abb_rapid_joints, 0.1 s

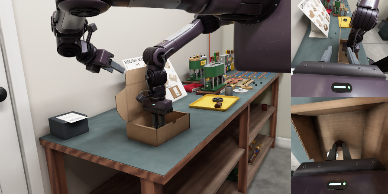R joints 85 6 -114 79 -65 0 75, 465 3 22, 0 0 -100, 100 -3 0, 17. L joints 99 58 -108 91 -32 50 57, 546 131 274, 0 -87 -50, -100 1 0, 46. Torso joints 763. Base. Camera -139 782 397, 63 -74 -24, -77 -64 -6
T_ROB_R: MoveAbsJ [85.2,6.4,-114.3,79.0,-64.7,-0.5,75.5], vmax, fine, tool0;
T_ROB_R: g_MoveTo 17.2;
T_ROB_L: MoveAbsJ [98.7,57.7,-108.1,91.0,-32.4,49.8,56.6], vmax, fine, tool0;
T_ROB_L: g_MoveTo 45.6;
Set_torso [762.6];
Set_base [0.0,0.0,0.0];

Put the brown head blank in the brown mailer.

T_ROB_R: MoveAbsJ [85.2,6.2,-114.3,78.8,-64.8,-0.3,75.5], vmax, fine, tool0;
T_ROB_R: g_MoveTo 57.2;
Set_base [0.1,-0.1,0.0];
